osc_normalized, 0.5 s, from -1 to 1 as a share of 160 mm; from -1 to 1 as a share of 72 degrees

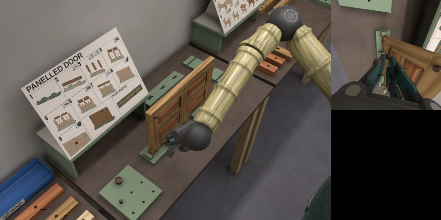R 691 37 183, 54 -29 -79, 73 -30 61, 12. Camera 285 661 1187, 38 -54 -75, -81 -58 0

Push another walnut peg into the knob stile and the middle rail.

[-0.011, -0.661, 0.265, 0.447, -0.122, -0.452, 1.00]
